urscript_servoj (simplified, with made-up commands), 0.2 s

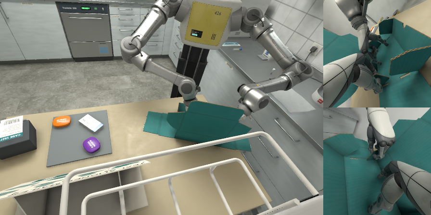R joints 61 34 -78 100 41 -50 44, 635 31 17, 1 0 -100, 69 72 1, 57, tips 10 0 133, 16 99 135, 7 47 79, -11 43 70. L joints 47 55 -63 109 56 -38 -13, 656 150 41, 35 1 -94, -27 96 -9, 0, tips 19 -43 121, 20 -57 124, 7 -49 68, -11 -46 60. Torso joints 808. Base. Camera 1181 -131 686, -70 -3 -72, -16 98 12
right: servoj([1.0637, 0.5898, -1.3661, 1.7489, 0.7122, -0.8766, 0.7604])
right: rq_move(115)
right: set_thumb([0.010, 0.000, 0.133])
right: set_index([0.016, 0.099, 0.135])
right: set_middle([0.007, 0.047, 0.079])
right: set_ring([-0.011, 0.043, 0.070])
left: servoj([0.8233, 0.9524, -1.0936, 1.9081, 0.9727, -0.6717, -0.2277])
left: rq_move(255)
left: set_thumb([0.019, -0.043, 0.121])
left: set_index([0.020, -0.057, 0.124])
left: set_middle([0.007, -0.049, 0.068])
left: set_ring([-0.011, -0.046, 0.060])
set_torso([0.808])
set_base([0.000, 0.000, 0.0000])

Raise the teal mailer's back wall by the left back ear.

right: servoj([1.0436, 0.5769, -1.3775, 1.7197, 0.7022, -0.8595, 0.7562])
right: rq_move(121)
right: set_thumb([0.011, 0.002, 0.134])
right: set_index([0.017, 0.100, 0.135])
left: servoj([0.8120, 0.9411, -1.1032, 1.8926, 0.9761, -0.6581, -0.2410])
left: set_thumb([0.021, -0.069, 0.108])
left: set_index([0.025, -0.032, 0.105])
left: set_middle([0.007, -0.048, 0.068])
left: set_ring([-0.011, -0.046, 0.061])
set_torso([0.806])
set_base([0.000, 0.000, -0.0001])
